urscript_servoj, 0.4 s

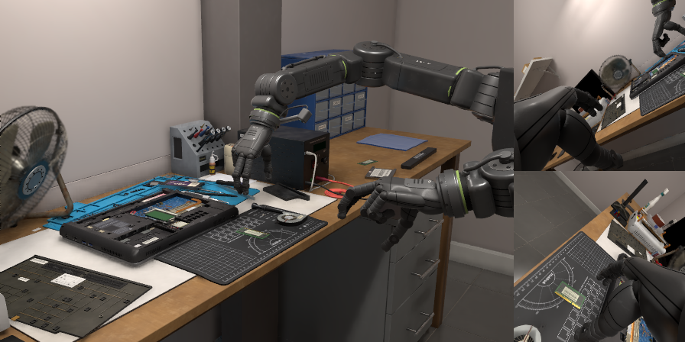R joints 109 53 -113 90 107 -50 -12, 578 -235 106, -6 -6 -100, 72 68 -8, 72, tips 13 -2 104, 20 82 105, 6 82 105, -9 34 55, -18 33 50. L joints 66 70 -74 144 16 -52 71, 468 131 147, 52 -24 -82, -74 35 -57, 65, tips 13 -1 105, 20 -79 106, 5 -78 105, -8 -34 55, -18 -33 50. Torso joints 565. Camera 730 846 450, -14 -95 -28, -99 14 0
servoj([1.8949, 0.9251, -1.9752, 1.5767, 1.8664, -0.8730, -0.2040]) # right
rq_move(29) # right
set_thumb([0.013, -0.002, 0.104]) # right
set_index([0.020, 0.082, 0.105]) # right
set_middle([0.006, 0.082, 0.105]) # right
set_ring([-0.009, 0.034, 0.055]) # right
set_little([-0.018, 0.033, 0.050]) # right
servoj([1.1595, 1.2140, -1.2843, 2.5137, 0.2852, -0.9052, 1.2343]) # left
rq_move(50) # left
set_thumb([0.013, -0.001, 0.105]) # left
set_index([0.020, -0.079, 0.106]) # left
set_middle([0.005, -0.078, 0.105]) # left
set_ring([-0.008, -0.034, 0.055]) # left
set_little([-0.018, -0.033, 0.050]) # left
set_torso([0.565])

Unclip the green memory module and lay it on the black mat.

servoj([2.0226, 1.2164, -1.9424, 1.7927, 1.8405, -0.9631, -0.1887]) # right
rq_move(0) # right
set_thumb([0.013, -0.011, 0.104]) # right
set_index([0.020, 0.089, 0.105]) # right
set_middle([0.006, 0.090, 0.105]) # right
servoj([1.1585, 1.2124, -1.2852, 2.5122, 0.2835, -0.9061, 1.2343]) # left
rq_move(0) # left
set_thumb([0.013, 0.009, 0.104]) # left
set_index([0.020, -0.089, 0.105]) # left
set_middle([0.005, -0.088, 0.105]) # left
set_ring([-0.008, -0.035, 0.055]) # left
